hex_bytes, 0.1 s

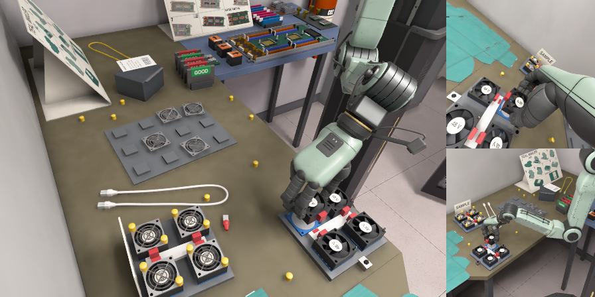R 212 509 389, 1 100 1, -86 1 -51, 55, tips 20 19 149, 31 93 150, 8 93 150, -13 51 67. Base. Camera 594, 4 69 73, 100 -5 0

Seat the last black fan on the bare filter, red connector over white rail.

8007F98337F47FD800A73800800800800800800800800800800800800800800800
